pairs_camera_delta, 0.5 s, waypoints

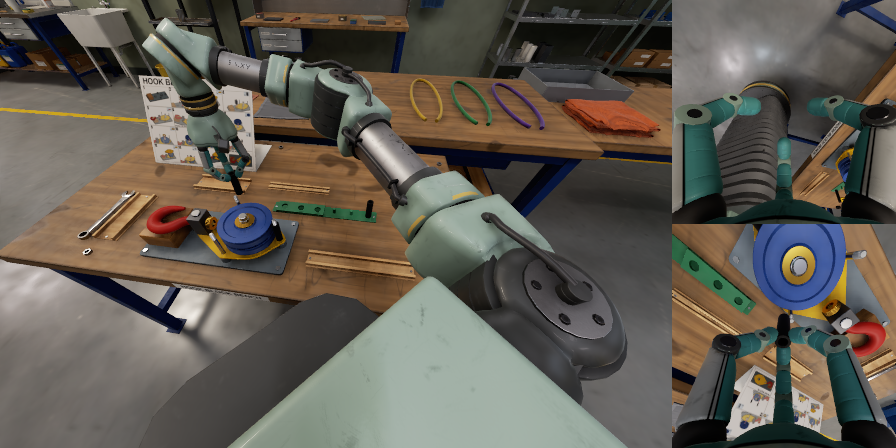R -260 -127 555, 0 65 76, -100 7 -5, 13, tips 0 -16 146, 13 7 146, -12 6 146. L -561 205 225, 0 64 77, -67 -57 47, 57, tips 0 36 138, 32 -18 138, -32 -18 138. Base. Head -37 50. Camera 1361, 0 -64 -77

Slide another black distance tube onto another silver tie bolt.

R: position x=-19 y=+4 z=+1 rotation rx=+0.5 ry=+3.0 rz=+4.4 grip=-13 thumb thumb_x=+0 thumb_y=+12 thumb_z=-6 index index_x=-13 index_y=-8 index_z=-7 middle middle_x=+15 middle_y=-10 middle_z=-9 | L: position x=+1 y=+0 z=+0 rotation rx=+0.0 ry=+0.0 rz=+0.1 grip=-1 thumb thumb_x=+0 thumb_y=+0 thumb_z=+0 index index_x=+0 index_y=+0 index_z=+0 middle middle_x=-1 middle_y=+0 middle_z=+0 | base forward=+0 left=+0 turn_left=+0.0 | head pan=+0.1 tilt=+0.0
